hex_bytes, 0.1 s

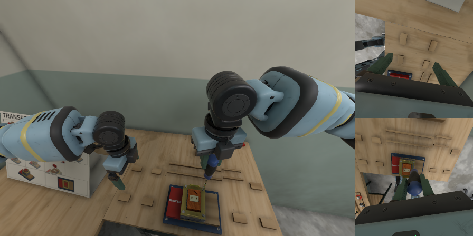R 93 316 202, 1 100 0, 98 -1 21, 32. L -175 432 244, 0 100 0, 15 0 99, 106. Head 0 38. Camera 564, 0 62 79, 100 0 0

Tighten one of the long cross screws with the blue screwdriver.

8008008008017FE55BCAF80080080080080080008A800800
